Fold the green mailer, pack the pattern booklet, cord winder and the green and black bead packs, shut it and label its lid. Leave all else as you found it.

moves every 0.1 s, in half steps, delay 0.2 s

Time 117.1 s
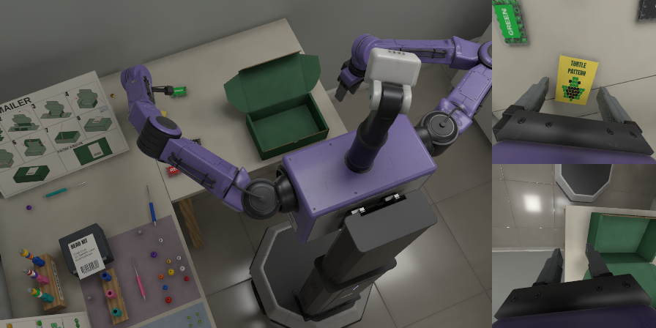C566 R580846462487599494420486441045e670790454 L419875457500600500494500400090e447780389

L500530500
L502528500
hold
L500510500
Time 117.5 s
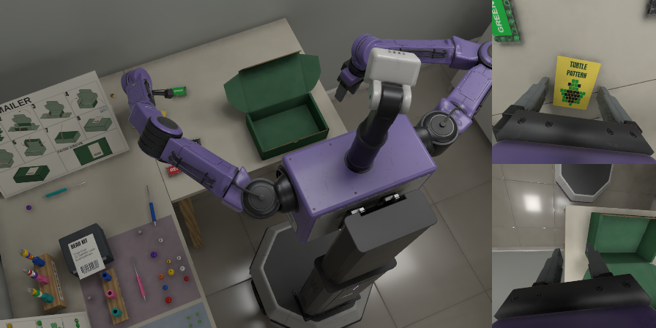C566 R580846462487599494420486441045e670790454 L419880457500600500494500400090e448783391

hold
hold
hold
L500500500500500500460
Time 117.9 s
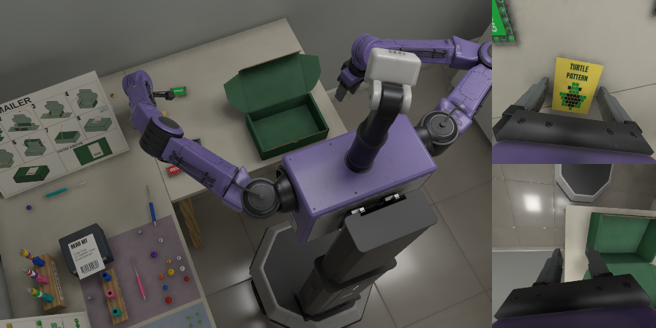C566 R580846462487599494420486441045e670790454 L419882457500600500494500400090e448784391

L500500498500500500460
L500500500500500500460
L500500500500500500490
L500500500500500500490
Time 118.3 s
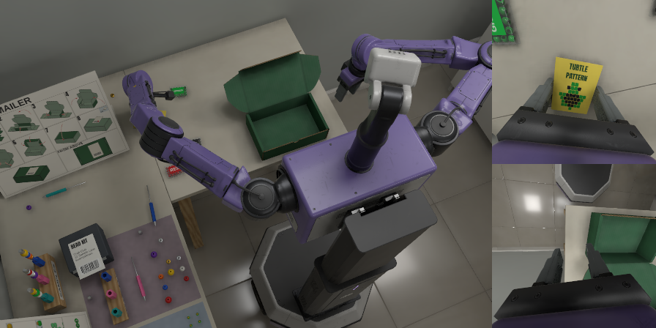C566 R580846462487599494420486441045e670790454 L419882457500600500494500400073e448784391

L500500500500500500490
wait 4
L500476500
L505450497500502500500
L527422488500514500500e488442462
R500500498 L557410474500528500500e484426441
L594422455500538500500e484422427
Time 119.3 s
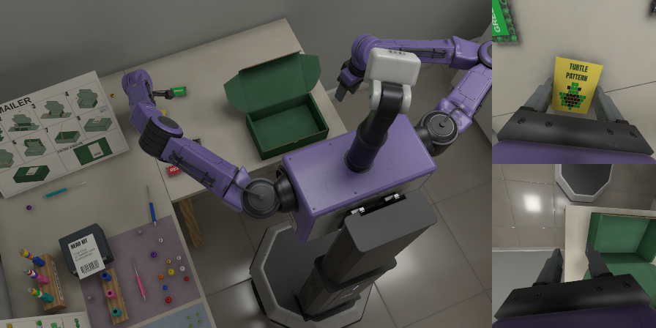C566 R580846462487599494420486441045e670790454 L419877457500600500493500400073e447779389

L624442440498542500500e488428424
L645460430498544500500e493438429
L651470427498544500500e498448436
L654472426498544500500e502454445
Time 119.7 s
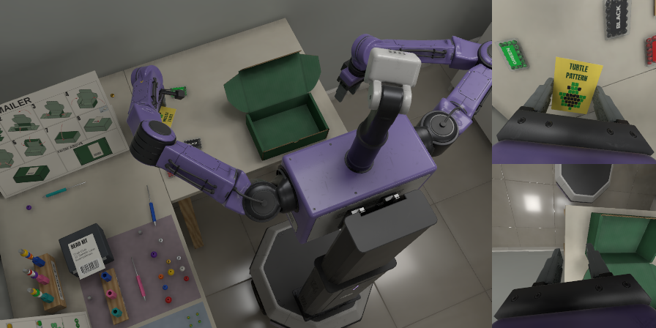C566 R580846461487599494420486441045e670790454 L434865450499600501473501404073e445767376

L654474424498544498500e506460456
L656472424498546498500e509462467
L656474426498546498500e513464478
L655474428498546500500e518464494
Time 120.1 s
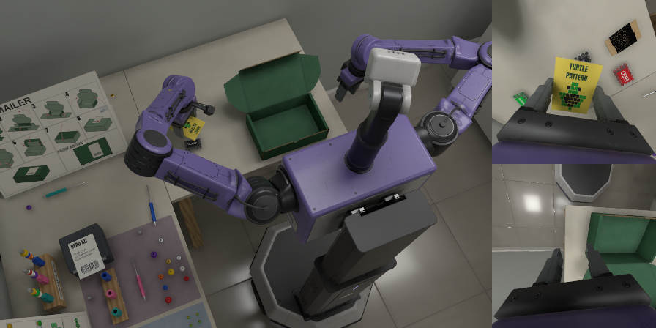C566 R580846462487599494420486441045e670790454 L459861439499600501450500413073e446760368

L655476438498544500500e526464514
L656482471498544500500e540464558
L656490510498544500500e556470599
L655498549498544498500e572484629
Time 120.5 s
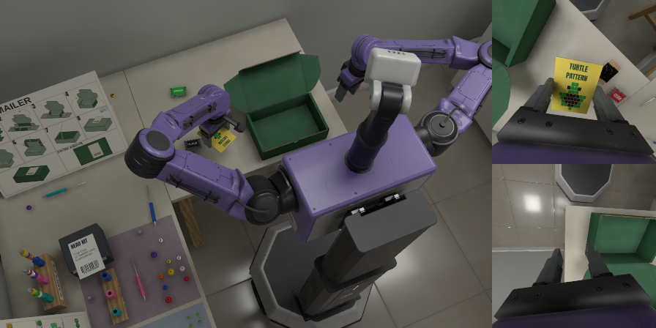C566 R580846461487599494420486441045e670790454 L484856428499600501430500429073e450753370

L654504571498546498500e584500640
L654506583499546496500e589514635
L648506582501544496500e588522620
L608504557501530496500e566522582
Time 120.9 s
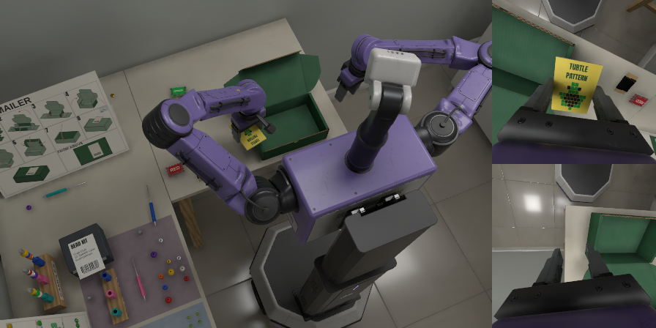C566 R580846462487599494420486441045e670790454 L509856435498600499414498448073e463751391

L563502530
hold
L507500504
L502500500500502498500
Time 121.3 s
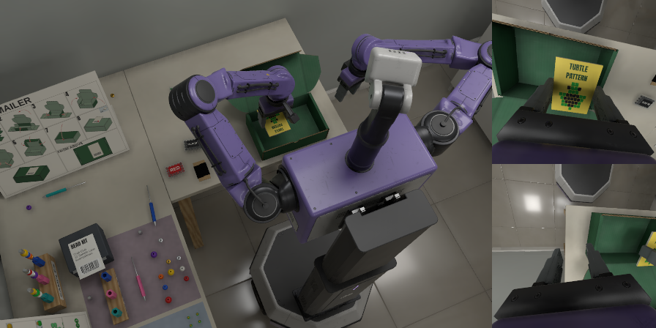C566 R580846462487599494420486441045e670790454 L525856444499600499407499462073e471754402

hold
hold
hold
L500516502
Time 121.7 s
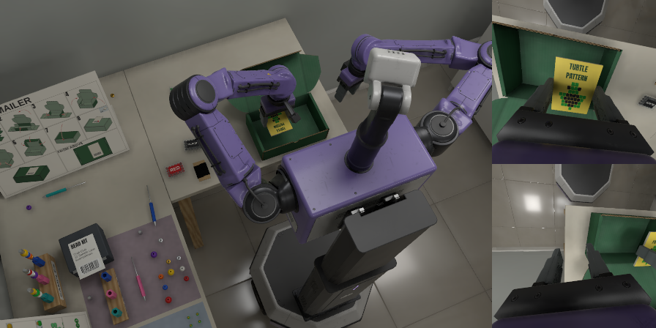C566 R580846462487599494420486441045e670790454 L525856445500600500407500463073e471754402

L499534504
L499562504
L501582504e515542536
L500596502e516552540
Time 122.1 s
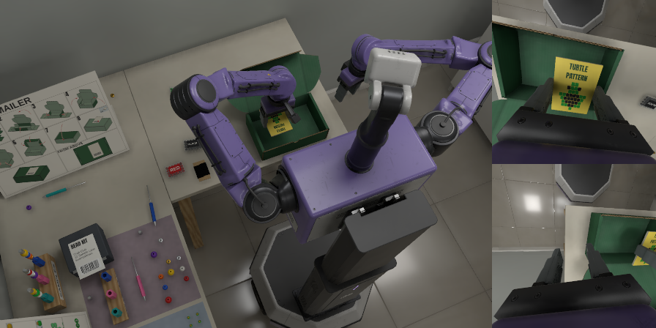C566 R580846461487599494420486441045e670790454 L525860445500600500407500463073e472756404

L500596500e514554538
L498574498502502500500e512544529
L500548498
L500528500
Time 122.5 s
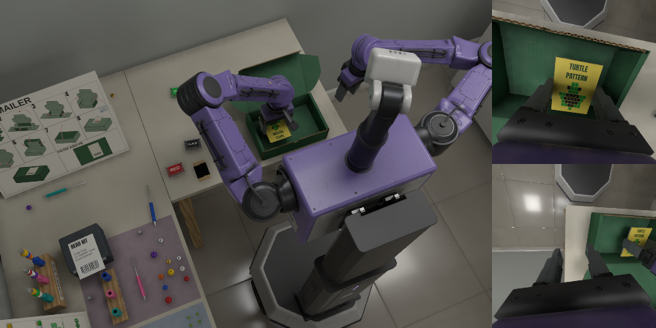C566 R580846462487599494420486441045e670790454 L525875445500600499407500463073e474765410

L500520500
L500512500
L500508500500500500515
hold
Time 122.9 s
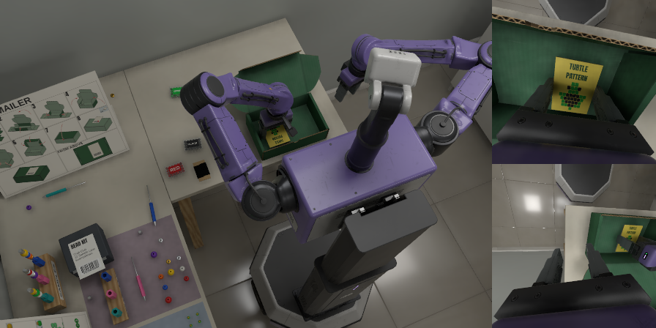C566 R580846462487599494420486441045e670790454 L525880445500600500407500464073e475767412

hold
hold
hold
hold
hold
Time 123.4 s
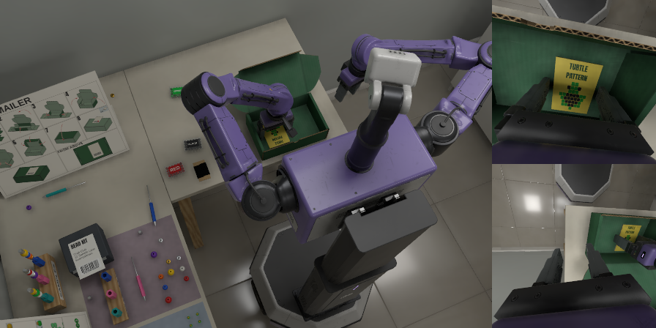C566 R580846462487599494420486441045e670790454 L525880445500600500407500464088e475767412

hold
L500498498
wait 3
L500464500
L500426500e484458470
L500396500e479442458
L495388495e474442449
L469396481e459444436
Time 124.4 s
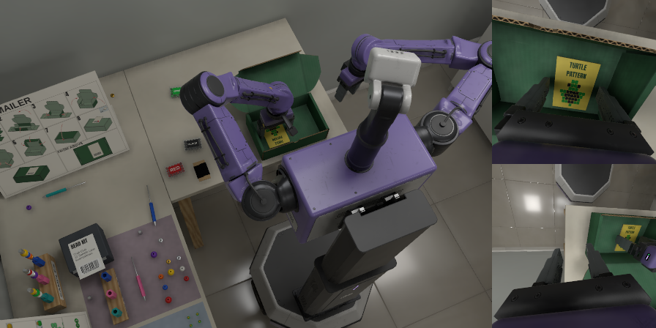C566 R580846462487599494420486441045e670790454 L525874445500600500407500464088e473762408

L438412464498500500495e439454417
L400442443e417470395
L373470427498500500496e404490378
L359492417e399510363
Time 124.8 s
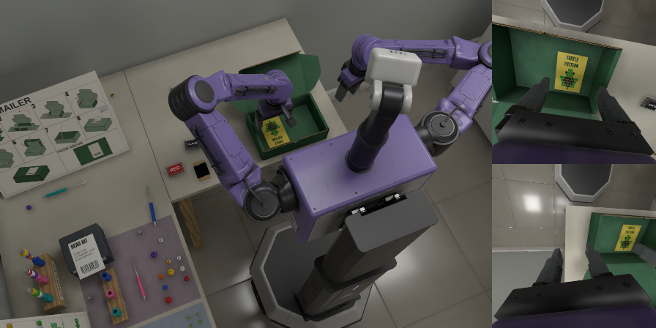C566 R580846462487599494420486441045e670790454 L520857442500600500407500464083e465753396

L355506414500500502495e404528352
L356518412e414548345
L358530413500502502495e424568337
L358540413e437586330
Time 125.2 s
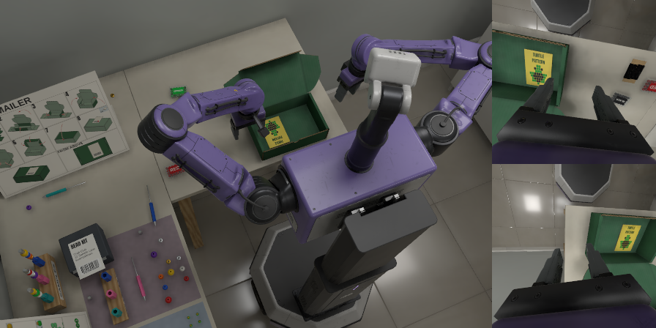C566 R580846462487599494420486441045e670790454 L497855429500600501407501464074e448757372

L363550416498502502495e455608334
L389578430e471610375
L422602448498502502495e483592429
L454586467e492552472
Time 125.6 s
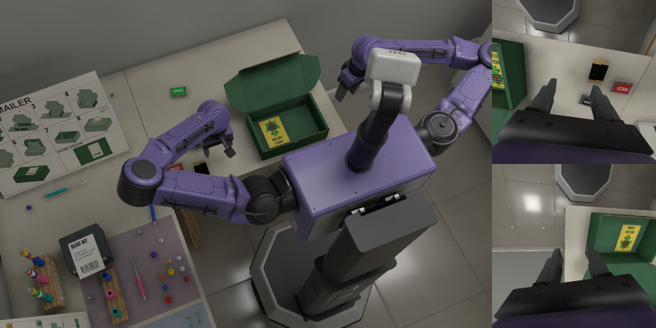C566 R580846461487599494420486441045e670790454 L473862416501600501406501465064e439773344

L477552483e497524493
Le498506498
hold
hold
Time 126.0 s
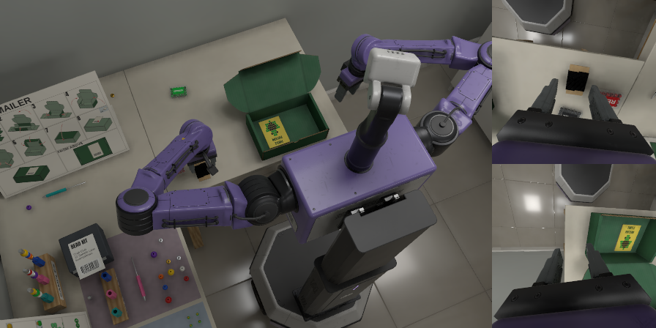C566 R580846462487599494420486441045e670790454 L466874410500600500406500466059e438780341

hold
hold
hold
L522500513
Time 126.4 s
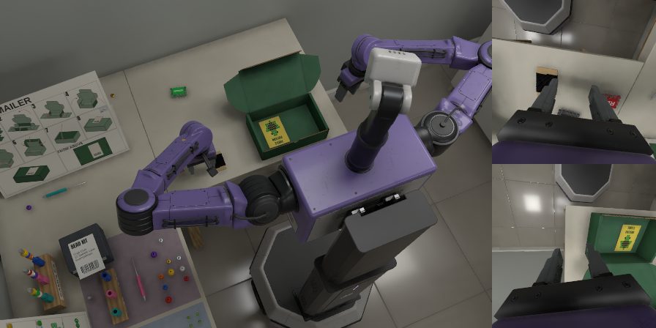C566 R580846461487599494420486441045e670790454 L466874410500600500406500465059e438780341

L545500528500502500500
L567500541
L572500545498504500500e512456611
L556500533
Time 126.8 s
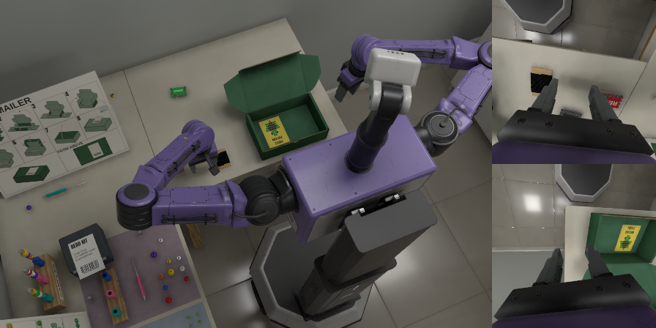C566 R580846461487599495420486441045e670790454 L469874412499600500406500466059e439774351

L533500518500502498500
hold
hold
hold
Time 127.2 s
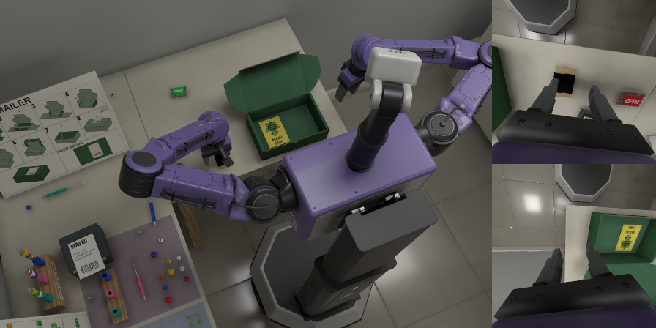C566 R580846462487599494420486441045e670790454 L478874418499600499406499467059e440771361

L500500500
L507506506
L520516513
L525524516
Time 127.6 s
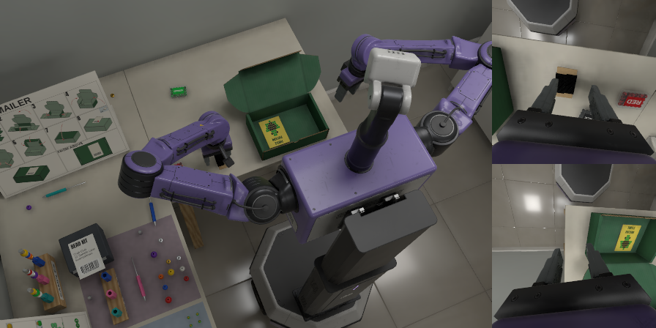C566 R580846462487599494420486441045e670790454 L478874418500600500406500467059e440771361

L520528511
L511528507
L504528501
L500522500
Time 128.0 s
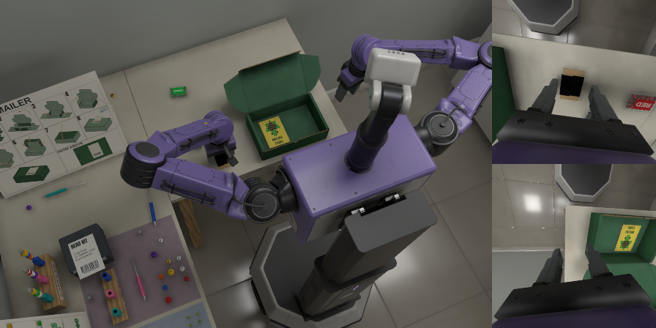C566 R580846462487599494420486441045e670790454 L481878420500600500406500467059e441771369

hold
L500506500
L500502500
hold
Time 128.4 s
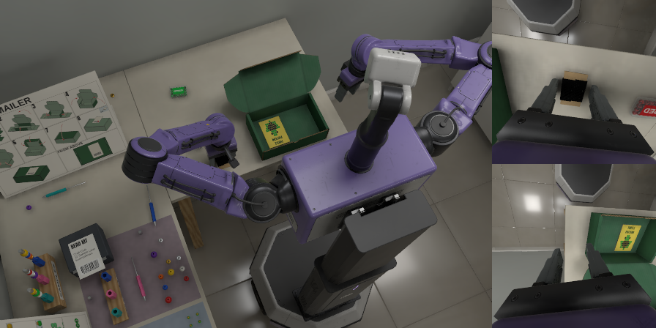C566 R580846462487599494420486441045e670790454 L481881420500600500406500467059e441772370

hold
L500500500500500500460
L500500500500500500460
L500500500500498500460
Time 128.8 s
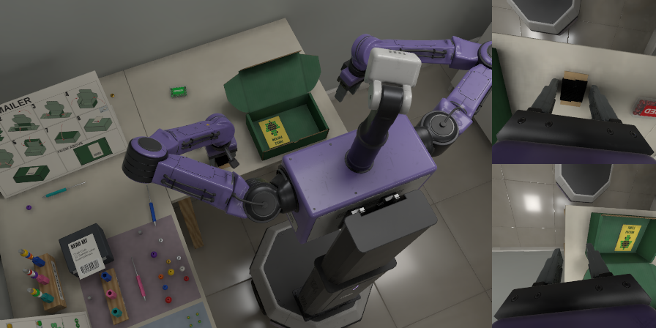C566 R580846462487599494420486441045e670790454 L482882420500600500406500467055e441772370

L500500500500498500490
L500500500500500500490
L500500500500500500490
hold
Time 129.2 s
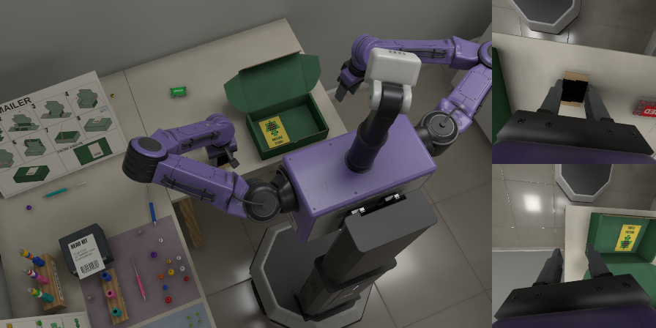C566 R580846462487599494420486441045e670790454 L482882420500600500406500467042e441772370

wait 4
L500476500
L502448500e499482469
L518410510e505464468
L541384519e516446485
L572380536e535430526
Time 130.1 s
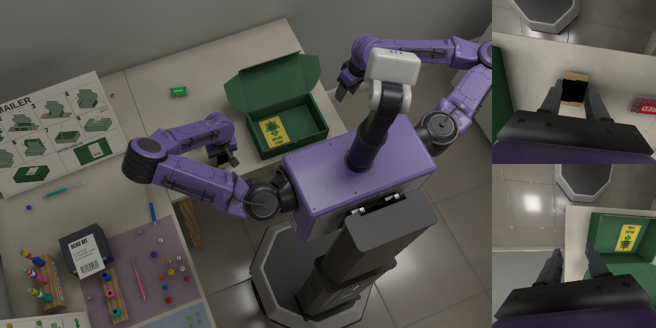C566 R580846462487599494420486441045e670790454 L482877420500600500406500466042e441769367

L602394549498498502500e553424567
L627430563e572434610
L644462571500498500500e587450632
L653486575500498498500e600470639
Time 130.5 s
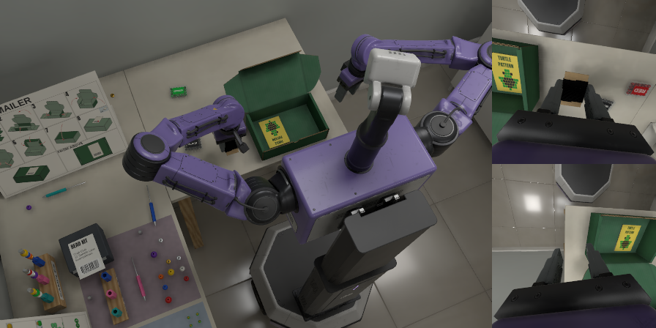C566 R580846461487599494420486441045e670790454 L493859426499600500406499466042e449758375

L658498574e609486635
L660502575501498496500e616500624
L662504575e620510613
L662506575501498496500e623522599
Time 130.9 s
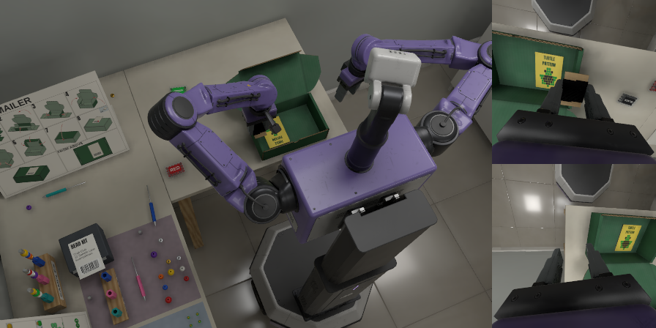C566 R580846462487599494420486441045e670790454 L517856438498600499406498465042e466754397

L654506571e619528584
L614504550e586524556
hold
L525500510
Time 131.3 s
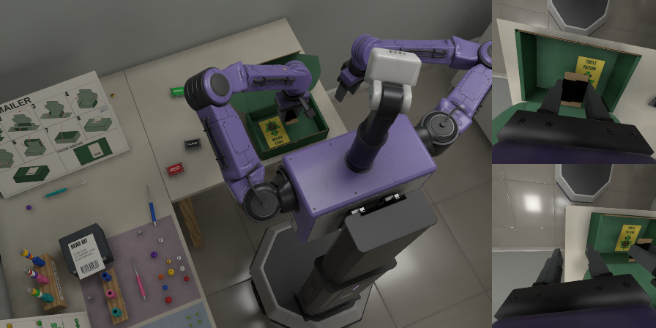C566 R580846462487599494420486441045e670790454 L541856451499600499407499464042e485757412

hold
hold
hold
hold
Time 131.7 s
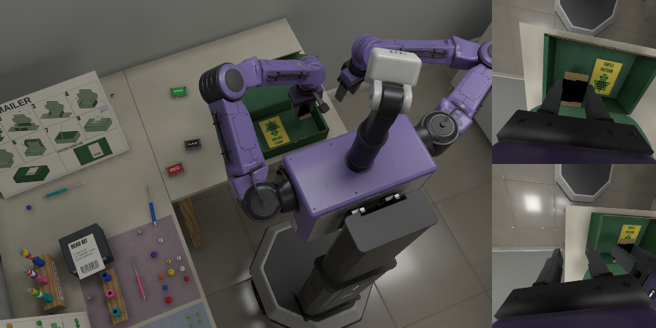C566 R580846461487599494420486441045e670790454 L546856453500600500407500464042e487758413

L502516502
L501536504
L499562504
L500582502e515544526
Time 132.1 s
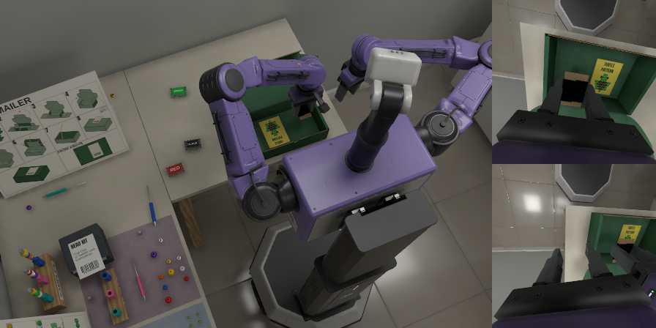C566 R580846462487599494420486441045e670790454 L547858453500600500407500464042e488759414

L500596500e516554528
L500596500e515556526
L500576498e514544520
L500550498e510528512
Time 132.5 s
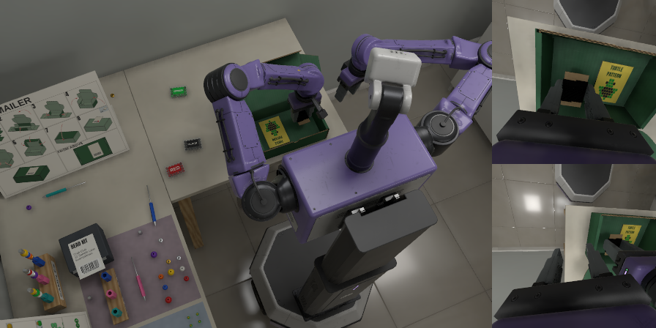C566 R580846462487599494420486441045e670790454 L547871454500600499407500464042e490767419

L500528498e507518508
L500518500
L500512500
L500506500500500500515
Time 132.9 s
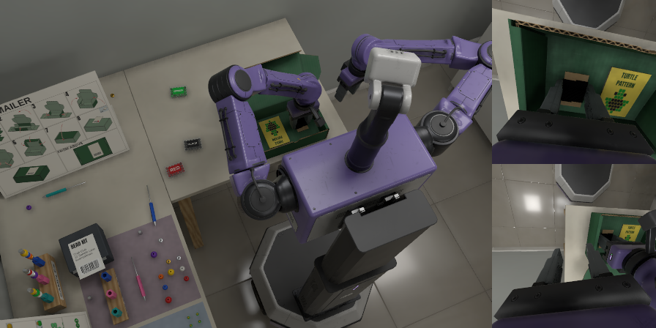C566 R580846462487599494420486441045e670790454 L547879453500600500407500464042e492771420

hold
hold
hold
hold
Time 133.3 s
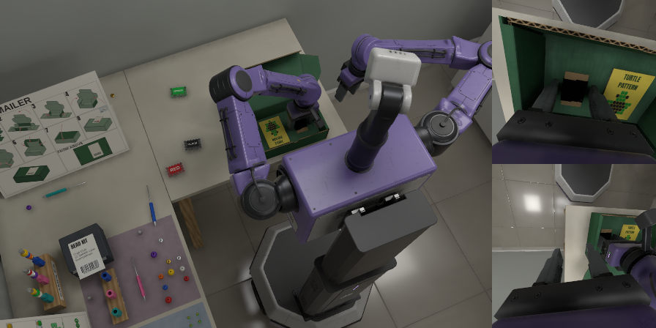C566 R580846462487599494420486441045e670790454 L547881453500600500407500464057e492772420

hold
L500462500
L500426500e484456480
L500396500e477442472
L495388497500504500500e472440467
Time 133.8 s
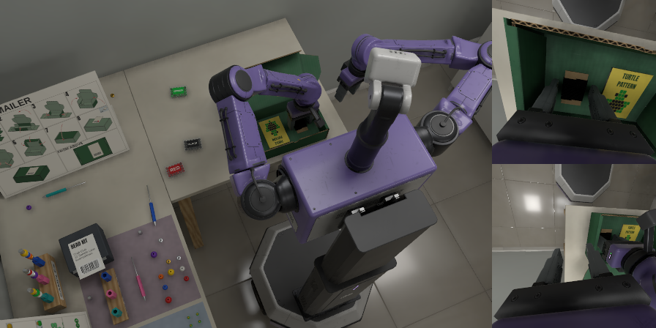C566 R580846462487599494420486441045e670790454 L547876454500600500407500464057e491768419

L469396483500518500500e450444456
L438412468500536500500e422454444
L399444447500548500500e392472431
L372470432498554500500e373490416
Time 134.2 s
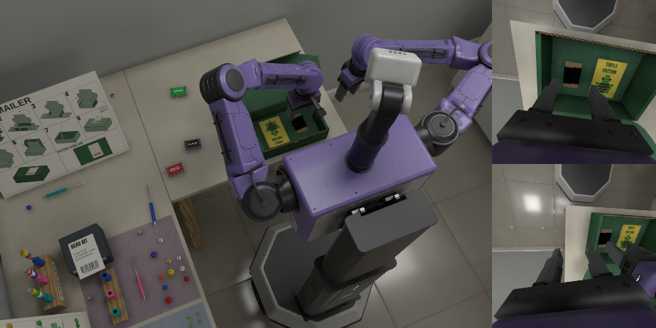C566 R580846462487599494420486441045e670790454 L543859452500600501404500471057e484759412

L356490421498558502500e366506402
L350498417498558502500e366518386
L350500417498558502500e371528369
L350502419498558502503e383540355
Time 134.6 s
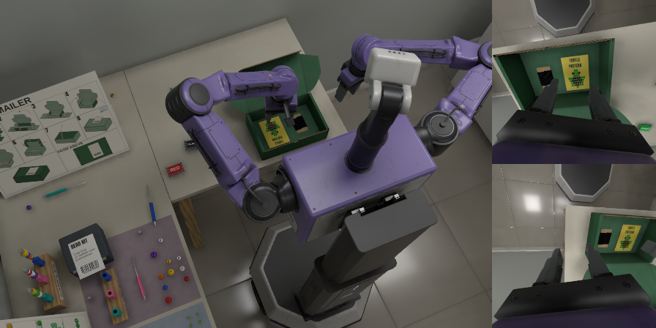C566 R580846462487599494420486441045e670790454 L521855440500600501400500502057e462758397

L350504430498558502500e395552345
L349506450500558502500
L359512506500558502500
L374518560498558502500
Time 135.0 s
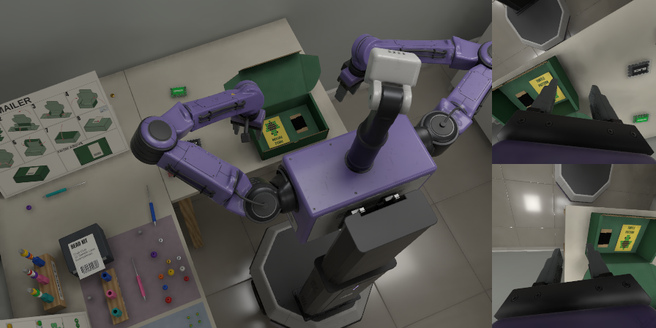C566 R580846461487599494420486441045e670790454 L497855429501600501406500534060e444766373

L385522603498558502500e499530531
L392522626498558502500e509528559
L394522634500556502500e514532573
L394520634502556502500e521534580
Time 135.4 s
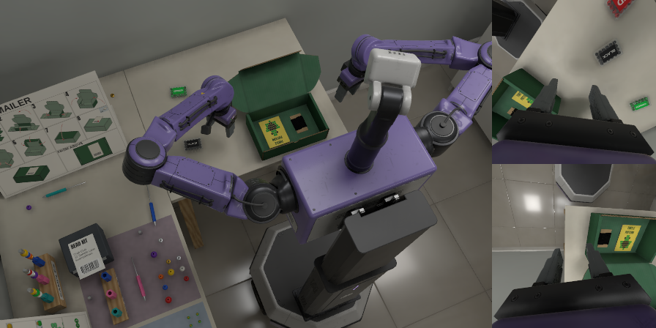C566 R580846462487599494420486441045e670790454 L477858442501600500422501563060e442772372

L395520632502558500500e527542588
L396522635502558500503e535550590
L398522635502558500500
L401528632504558501500
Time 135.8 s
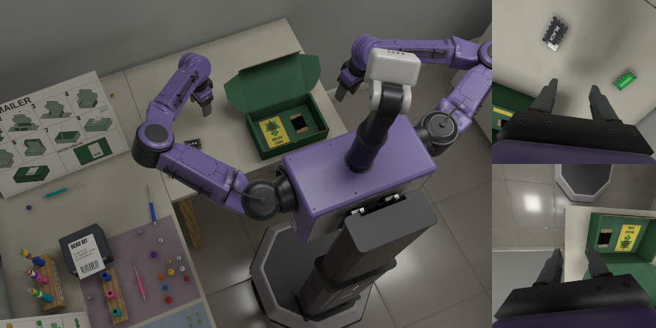C566 R580846461487599495420486441045e670790454 L460861463501600499446501584063e446778386

L416558608504558501500
L437584580503554503500
L463578547503540503500
L483548523
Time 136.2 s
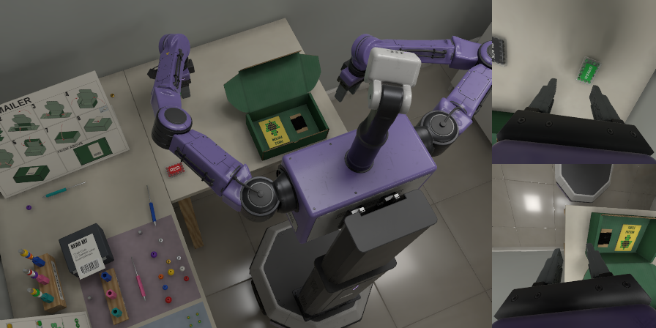C566 R580846462487599494420486441045e670790454 L446868482501600499476501597063e457790403

hold
hold
hold
hold
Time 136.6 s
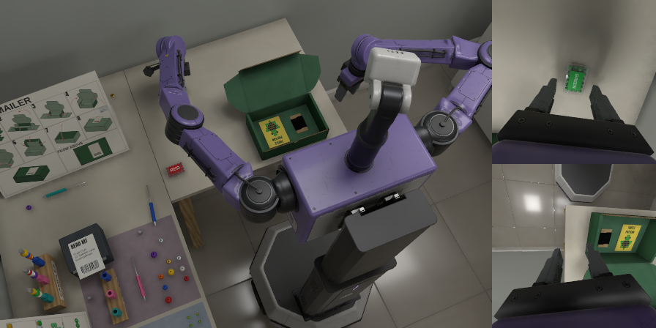C566 R580846462487599494420486441045e670790454 L443874485500600500485500599063e460795406

hold
hold
L490510500500508500500
L480520500500514500500
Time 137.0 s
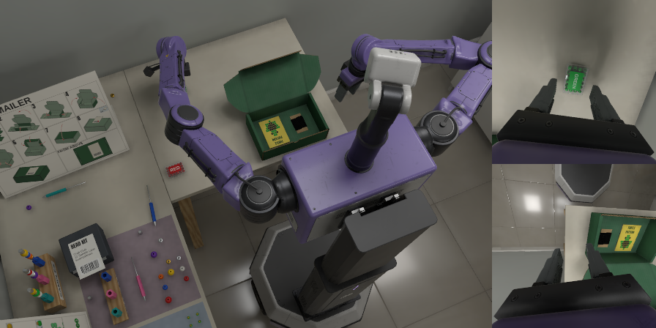C566 R580846462487599494420486441045e670790454 L443874485500600500485500599063e460795406

L480528500500514500500
L487528501
L494524501500504500500
L500522500
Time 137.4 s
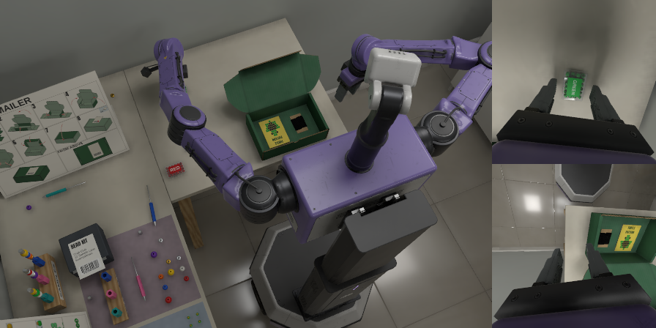C566 R580846462487599494420486441045e670790454 L441878485500600500492500600063e462799408

L500514500
hold
L498504500
hold
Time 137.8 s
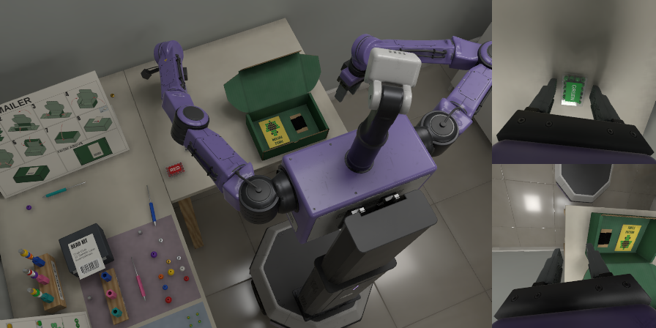C566 R580846462487599494420486441045e670790454 L441881485500600500492500600063e464801408

hold
L500500500500500500460
L500500500500500500460
L500500500500500500460
